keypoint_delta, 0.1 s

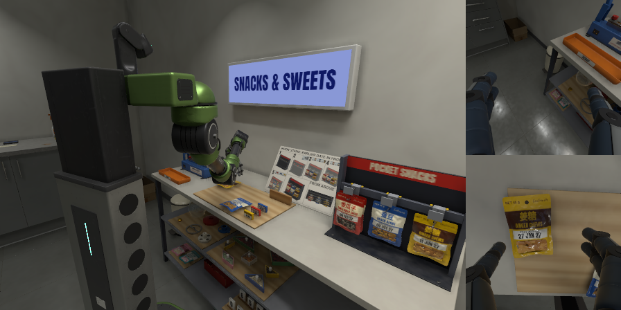R -6 482 1370, 2 100 2, 77 -1 -64, 111, tips 0 -65 146, 12 63 147, -12 63 147. L -639 432 1281, -4 58 82, 100 0 5, 126, tips 0 75 145, 12 -74 147, -12 -74 147. Base. Camera 591, 0 26 96, 100 1 0

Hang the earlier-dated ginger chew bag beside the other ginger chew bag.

R488529536484500487487500478t500501500i500500500m500500500 L500500500500500500500500500 B500500500
